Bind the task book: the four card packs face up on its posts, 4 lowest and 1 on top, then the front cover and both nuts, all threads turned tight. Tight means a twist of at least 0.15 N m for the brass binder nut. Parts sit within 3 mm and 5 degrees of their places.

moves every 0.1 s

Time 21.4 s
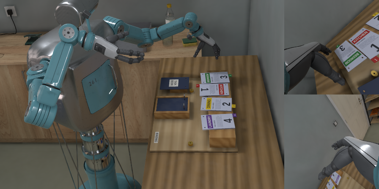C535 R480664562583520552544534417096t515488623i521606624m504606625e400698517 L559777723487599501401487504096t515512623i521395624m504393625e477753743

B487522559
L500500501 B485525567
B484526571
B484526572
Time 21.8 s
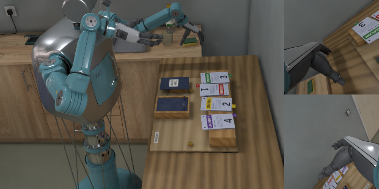C535 R495664591571520568560534427096t515488623i521606624m504606625e425698531 L541777764487599498402487485096t515512623i521395624m504393625e457753767

B485525570
B486524565
B487521557
B490517546
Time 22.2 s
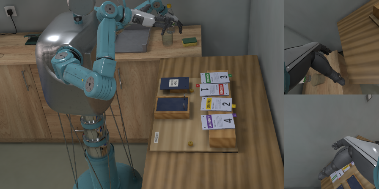C535 R504664623556520580573534440096t515488623i521606624m504606625e447698549 L515777801488599495407487466096t515512623i521395624m504393625e432753788

B493512533
B496506518
hold
hold
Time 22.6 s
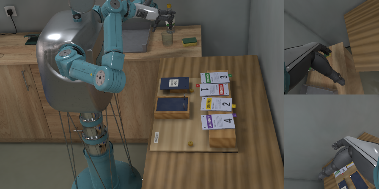C535 R505664633551520584576534445096t515488623i521606624m504606625e453698556 L504777812488599494409487460096t515512623i521395624m504393625e422753793

hold
hold
hold
hold
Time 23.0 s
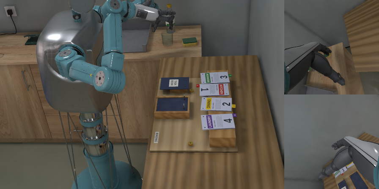C535 R505664633551520584576534445096t515488623i521606624m504606625e453698556 L505777812488599495409487460096t515512623i521395624m504393625e423753793

hold
hold
Re492493495
Re483486489
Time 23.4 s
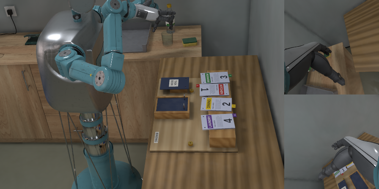C535 R505664633551520584576534445096t515488623i521606624m504606625e452697555 L505777812488599495409487460096t515512623i521395624m504393625e423753793

Re478481488
Re478482489
Re479481492
Re479481493
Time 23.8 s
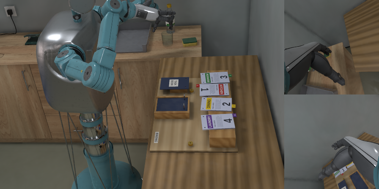C535 R505664632551520584576534445096t515488623i521606624m504606625e443689551 L505777812488599495409487460096t515512623i521395624m504393625e423753793

Re480483494
Re481483496
R499502502500499500500t500505501i500495501m500495500e485487497 L500501498501502500500t500496501i500510501m500505500
R497506507500496501500t500510501i500490501m500489500 L499502496503505501500t500490501i500515501m500511500
